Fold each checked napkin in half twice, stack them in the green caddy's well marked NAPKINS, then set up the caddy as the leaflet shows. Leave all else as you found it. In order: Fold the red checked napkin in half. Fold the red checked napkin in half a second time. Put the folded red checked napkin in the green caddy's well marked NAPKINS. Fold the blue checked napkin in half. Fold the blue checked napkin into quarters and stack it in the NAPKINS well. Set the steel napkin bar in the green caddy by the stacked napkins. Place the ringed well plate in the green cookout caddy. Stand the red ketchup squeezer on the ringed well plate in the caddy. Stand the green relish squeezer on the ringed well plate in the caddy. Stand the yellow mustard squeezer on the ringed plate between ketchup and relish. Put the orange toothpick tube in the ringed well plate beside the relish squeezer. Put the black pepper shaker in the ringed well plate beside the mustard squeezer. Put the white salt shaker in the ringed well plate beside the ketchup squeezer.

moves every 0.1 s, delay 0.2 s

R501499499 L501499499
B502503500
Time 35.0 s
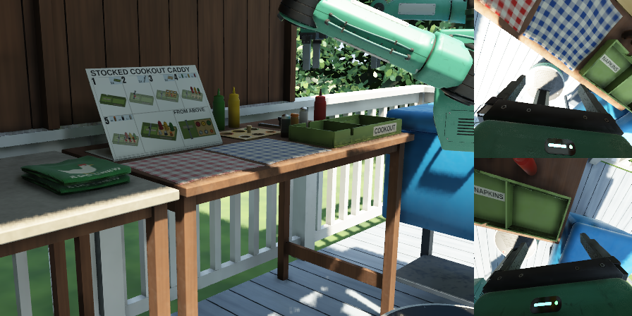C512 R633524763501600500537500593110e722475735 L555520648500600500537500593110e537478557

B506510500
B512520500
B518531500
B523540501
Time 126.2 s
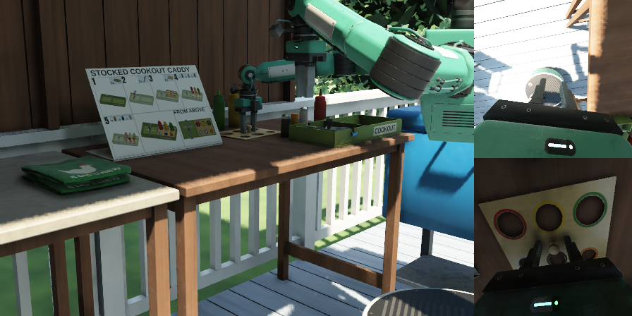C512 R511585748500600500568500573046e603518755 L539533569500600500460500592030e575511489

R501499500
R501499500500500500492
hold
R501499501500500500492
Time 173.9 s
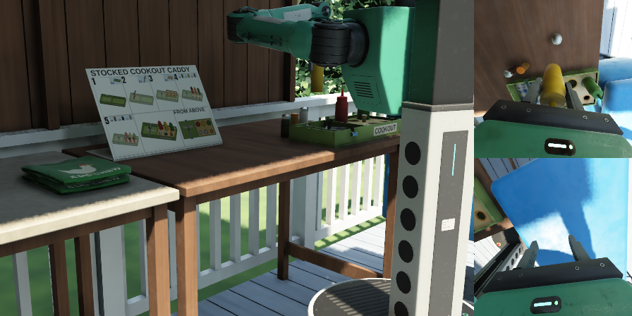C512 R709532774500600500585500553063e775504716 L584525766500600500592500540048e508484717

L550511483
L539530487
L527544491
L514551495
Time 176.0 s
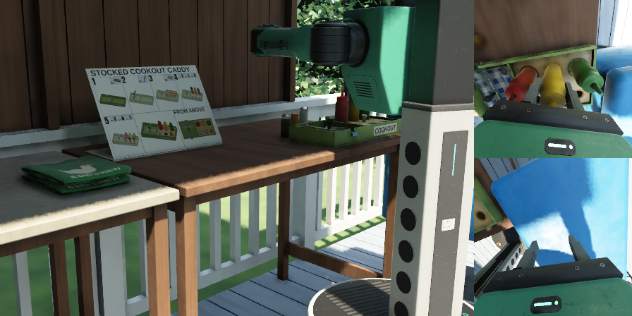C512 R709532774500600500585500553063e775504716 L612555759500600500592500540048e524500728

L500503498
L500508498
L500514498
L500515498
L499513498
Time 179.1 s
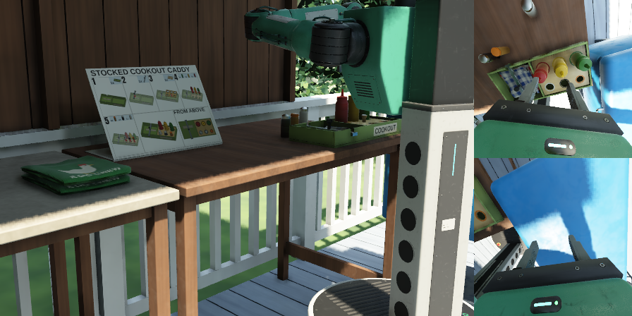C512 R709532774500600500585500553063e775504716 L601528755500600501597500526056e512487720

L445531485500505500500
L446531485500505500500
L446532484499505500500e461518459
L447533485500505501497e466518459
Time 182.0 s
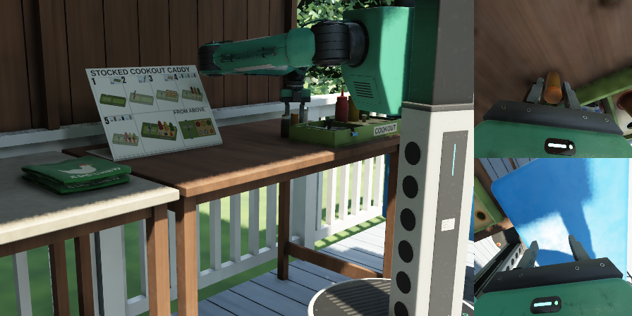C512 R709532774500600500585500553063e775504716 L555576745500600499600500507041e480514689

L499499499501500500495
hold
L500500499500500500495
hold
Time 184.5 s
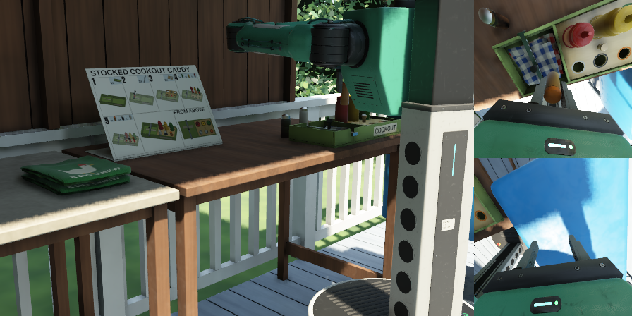C512 R709532774500600500585500553063e775504716 L602545719500600500596500526030e513495722

L549506543501495499500
L546505548501496499500
L543506550501496499500
L540509548501496499500
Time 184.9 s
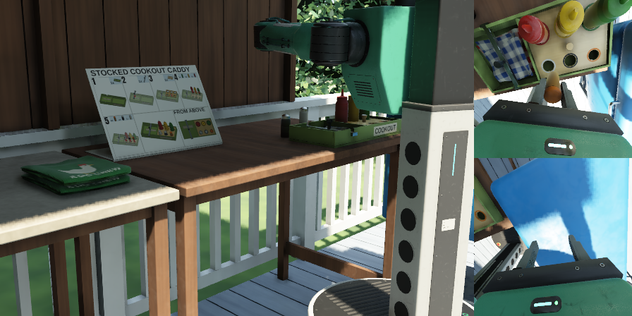C512 R709532774500600500585500553063e775504716 L625547734500600500594500533030e534495731

L532519539501496500500
L522528527501496500500
L510528515
L502521506501499499500
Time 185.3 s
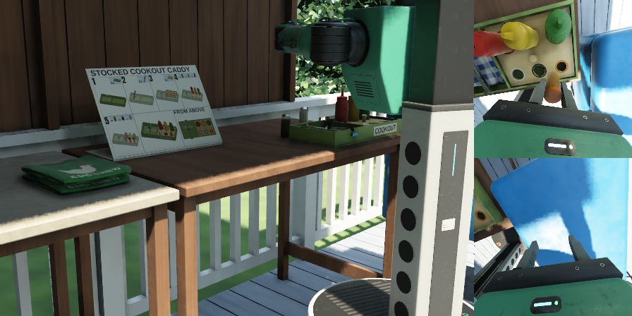C512 R709532774500600500585500553063e775504716 L641553751500600499592501539030e549499735

L499511501501499499500
L499504499
hold
hold
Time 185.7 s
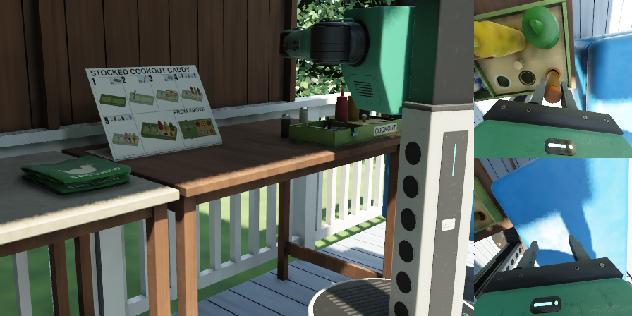C512 R709532774500600500585500553063e775504716 L643560754501600500591499541030e550502736

hold
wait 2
L499499500
hold
L499499499
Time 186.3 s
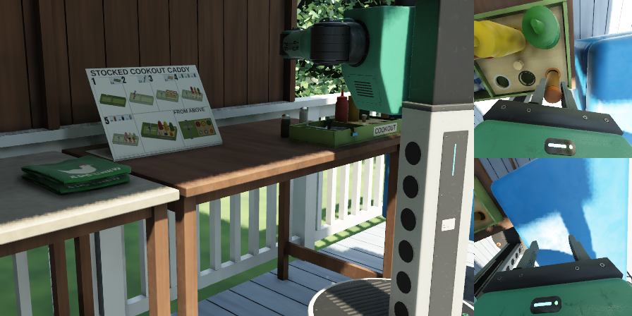C512 R709532774500600500585500553063e775504716 L643560754501600500591499541030e550502736

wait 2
L500501497
L501504495
L501506495
L501507497
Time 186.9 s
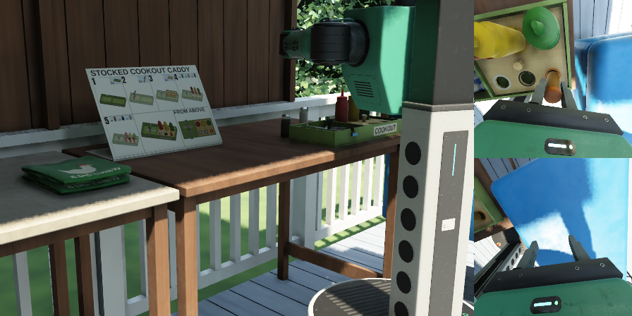C512 R709532774500600500585500553063e775504716 L642561753501600500591499541030e550503736

L500508499
L500508499
L499505498
hold
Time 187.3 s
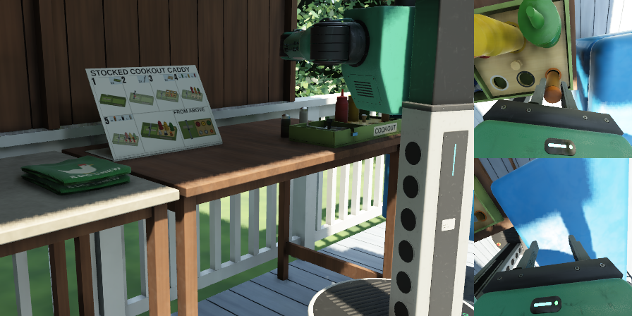C512 R709532774500600500585500553063e775504716 L643564753501600500591499541030e550504736

hold
L500499499
L500500499
L500504499
L500509499
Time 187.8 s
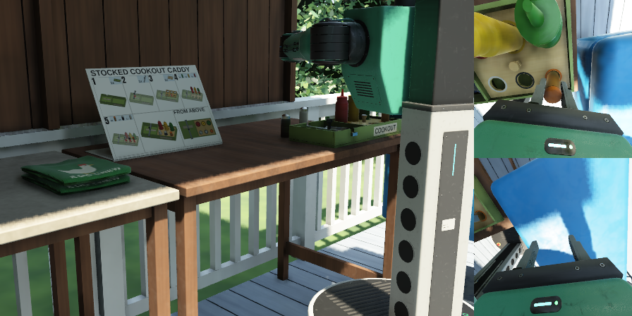C512 R709532774500600500585500553063e775504716 L643565753501600500591499541030e550505736

L500514499
L500516499
L500514499
L499510499
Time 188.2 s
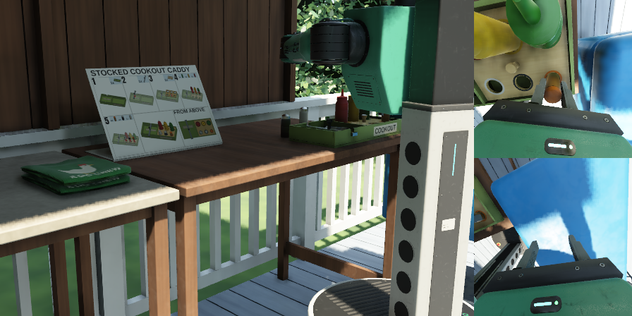C512 R709532774500600500585500553063e775504716 L643570753500600500591499541030e551508735

L499505499
hold
hold
L500499499
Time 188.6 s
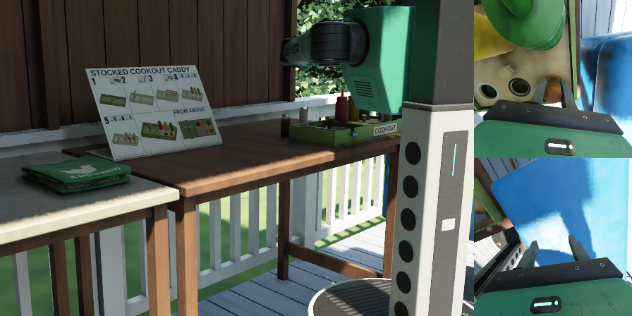C512 R709532774500600500585500553063e775504716 L643574753501600500591499541030e551509735

hold
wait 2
L499499499500500500515
hold
hold
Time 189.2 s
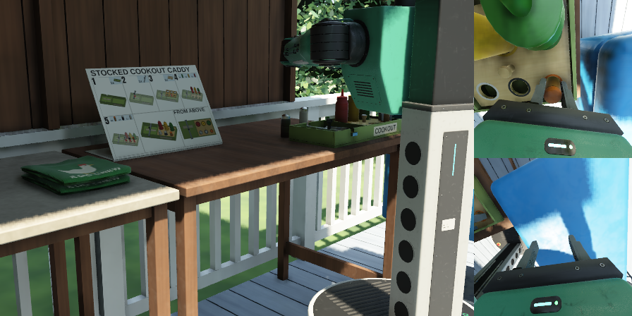C512 R709532774500600500585500553063e775504716 L643574753501600500591499541030e551509735

hold
L499496499
L500490498
L500479498500499500500
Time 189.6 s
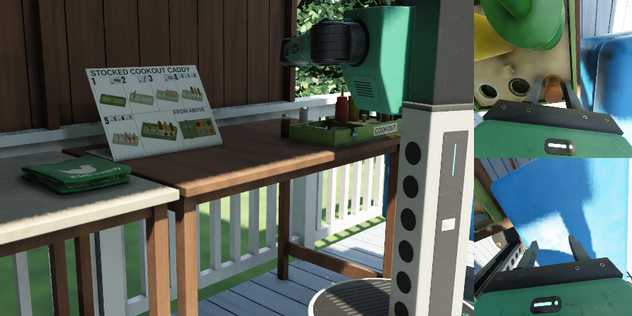C512 R709532774500600500585500553063e775504716 L643574753500600500591500541045e551509735

L499462498500497500500
L496449496500496500500
L489443488500495500500
L480449477500495500500
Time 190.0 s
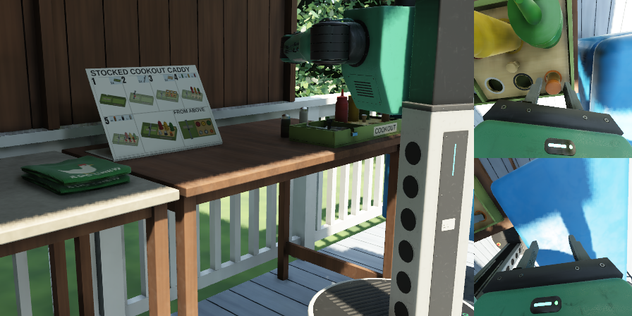C512 R709532774500600500585500553063e775504716 L643562753500600500590500543045e550501736

L468463466500495500500
L459480457500495500500
L453495454500495500500
L449504457499495501503
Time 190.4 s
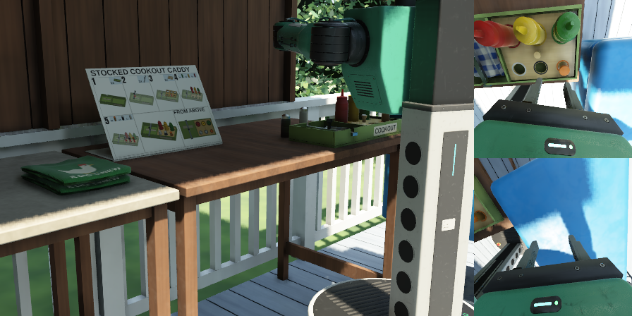C512 R709532774500600500585500553063e775504716 L633544742501600501587499550045e537493732

L444507465499495501500
L439507474499495500500
L436506484499495500500
L433505493499495501503
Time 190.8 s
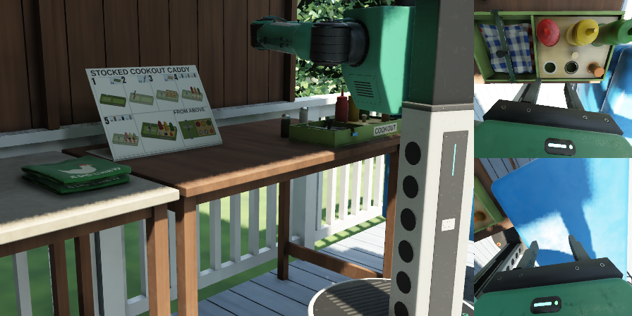C512 R709532774500600500585500553063e775504716 L611545727500600501583499556048e514494723

L432505501499496501500
L433505505500496500500
L433504506500496500500
L434504506500496501504
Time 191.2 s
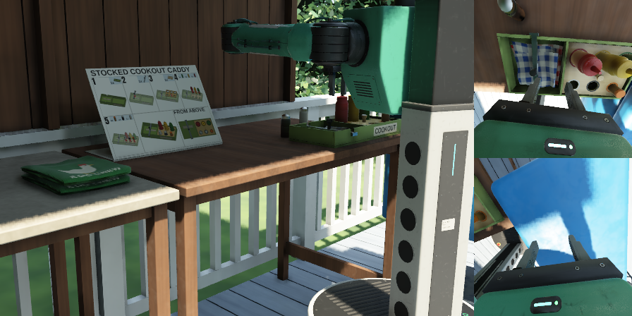C512 R709532774500600500585500553063e775504716 L584547726500600500579500561051e490498703

L434505506500495501500e466502445
L441510505500495501500
L454520504500496500500
L471528502500497500500
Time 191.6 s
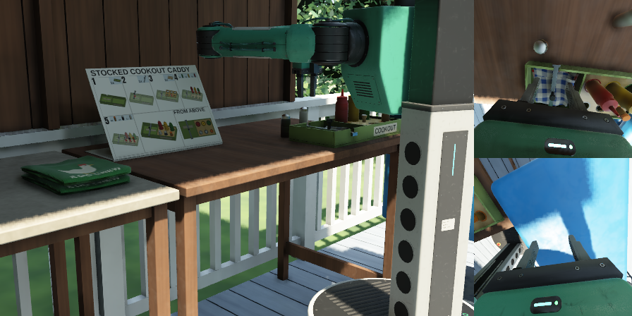C512 R709532774500600500585500553063e775504716 L556550730500600500575500566055e475500680

L486527501500497501500
L496518500
L500508499
L500502498500500500500
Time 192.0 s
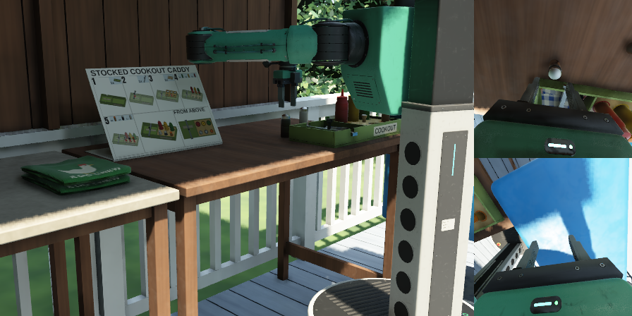C512 R709532774500600500585500553063e775504716 L546560731500600500572500569055e472505674

L500499498
hold
hold
hold
hold
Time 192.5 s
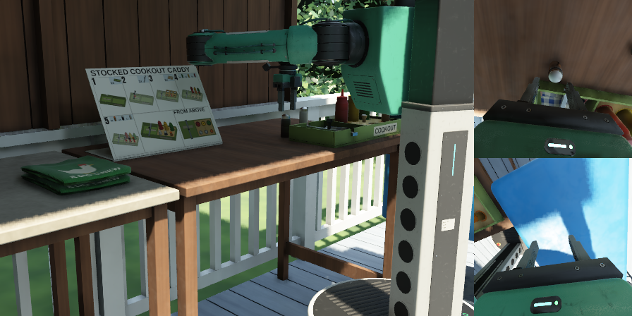C512 R709532774500600500585500553063e775504716 L546561731500600500572500570055e472506674

hold
L499504502
L498509504
L497518505
L496524504
L497525502
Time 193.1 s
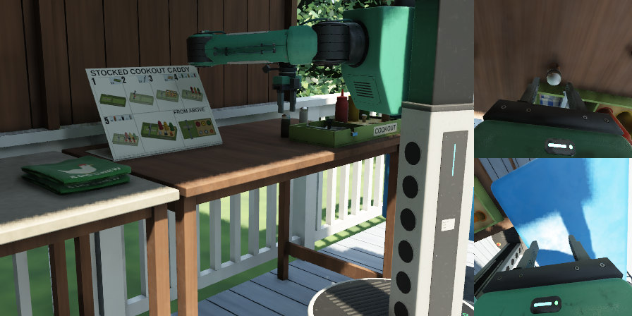C512 R709532774500600500585500553063e775504716 L545565733500600500572500569055e472508674

L499520500
L500515499
L500511499
L500506499
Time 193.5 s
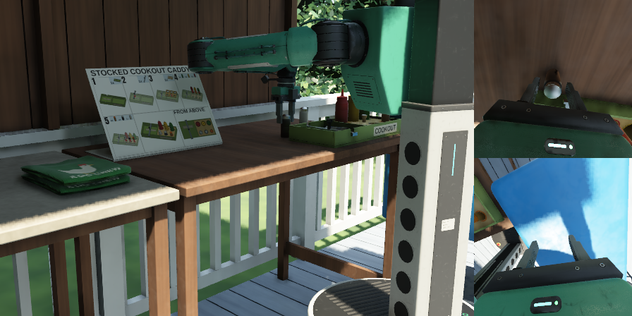C512 R709532774500600500585500553063e775504716 L545574733500600500572500569055e473512674

hold
L499500499
L499499499501500500495
hold
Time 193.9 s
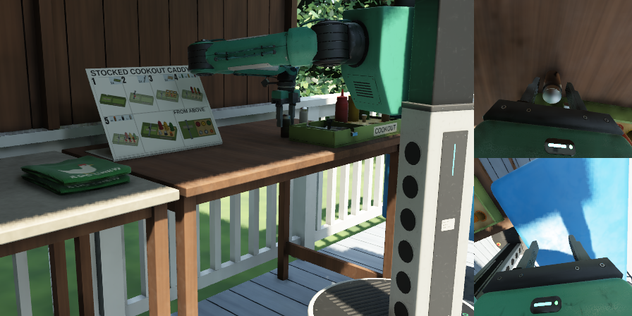C512 R709532774500600500585500553063e775504716 L545576733500600500572500569055e473513674

L500499499500500500495
hold
L500500499500500500495
hold
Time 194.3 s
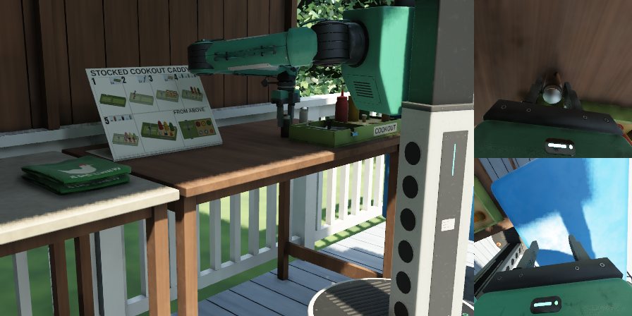C512 R709532774500600500585500553063e775504716 L545576734500600500572500569045e473513674

L499499498500500500495
hold
L500499499500500499495
hold
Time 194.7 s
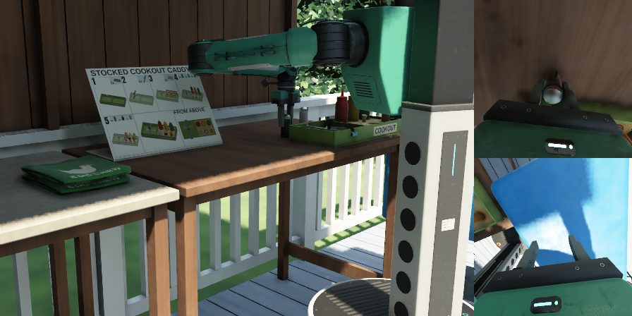C512 R709532774500600500585500553063e775504716 L545576733500600500572500570036e473513674

L500499499500500500495
hold
L500499499500500500504
hold
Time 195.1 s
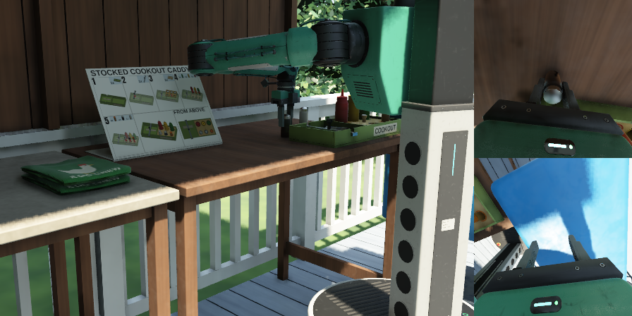C512 R709532774500600500585500553063e775504716 L545576733500600500572500570035e473513674

hold
L499493499
L499484499
L500469499e499484501
L501457498e499477502
L504446497e500472504
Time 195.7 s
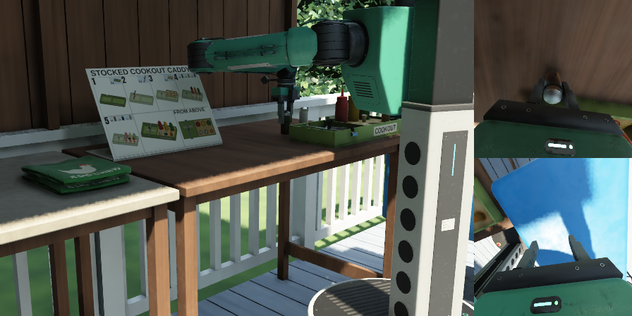C512 R709532774500600500585500553063e775504716 L545570733500600500572500570035e473510674

L510445492
L522453485
L533466478
L544481473
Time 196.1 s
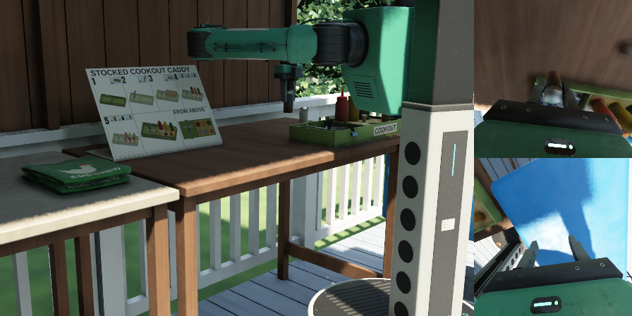C512 R709532774500600500585500553063e775504716 L549549730500600500572500570035e473499676

L551493472500500500500
L557501479
L560503489e537494555
L559504502
